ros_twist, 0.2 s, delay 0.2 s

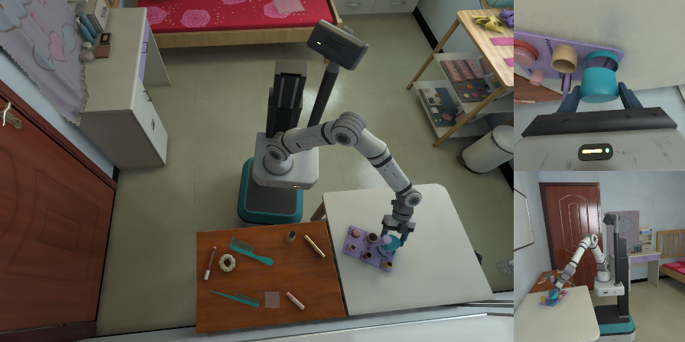R 459 491 78, 64 0 -77, -1 100 -1, 69. Base. Camera 739 -78 1194, -44 -2 -90, -9 100 2

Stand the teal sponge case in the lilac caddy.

twist: {linear: {x: 0.000, y: 0.000, z: 0.000}, angular: {x: 0.00, y: 0.00, z: 0.00}}
gripper: {position: 0.064}
cmd_vel: {linear: {x: 0.000, y: 0.000}, angular: {z: 0.00}}
